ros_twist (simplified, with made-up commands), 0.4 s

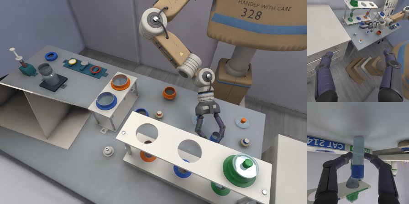R 523 -112 53, 75 34 -57, -41 91 0, 26, tips 0 -20 146, 0 22 146. L 272 339 358, 40 -68 -61, -63 -69 36, 126, tips 0 75 146, 0 -74 147. Base. Camera 859 -237 688, -57 -17 -80, -27 96 -2

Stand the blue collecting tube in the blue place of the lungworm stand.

right_twist: {linear: {x: 0.009, y: -0.011, z: 0.050}, angular: {x: 0.00, y: 0.00, z: -0.09}}
right_gripper: {position: 0.010}
right_thumb: {thumb_x: 0.000, thumb_y: 0.009, thumb_z: -0.004}
right_index: {index_x: 0.000, index_y: -0.011, index_z: -0.005}
left_twist: {linear: {x: 0.000, y: 0.000, z: 0.000}, angular: {x: 0.00, y: 0.00, z: 0.00}}
left_gripper: {position: 0.126}
left_thumb: {thumb_x: 0.000, thumb_y: 0.000, thumb_z: 0.000}
left_index: {index_x: 0.000, index_y: 0.000, index_z: 0.000}
cmd_vel: {linear: {x: 0.000, y: 0.000}, angular: {z: 0.000}}
